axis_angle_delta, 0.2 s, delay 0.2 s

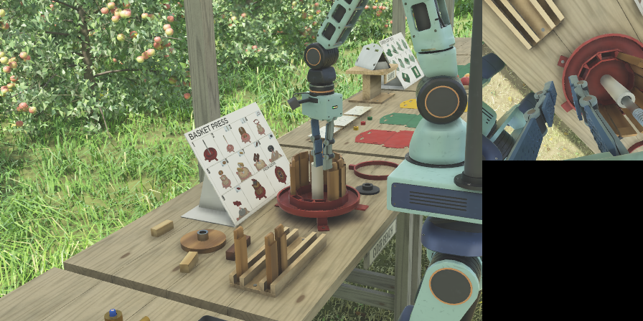R 336 -35 1004, 1 0 -100, 91 -41 1, 24. Base. Camera -276 1368 1509, 50 -81 -31, -86 -51 -6

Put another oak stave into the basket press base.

position: -0.8 12.3 -0.2; rotation: 0.00 0.04 1.00 9.8; gripper: 2.7
base: 0.0 0.0 0.0
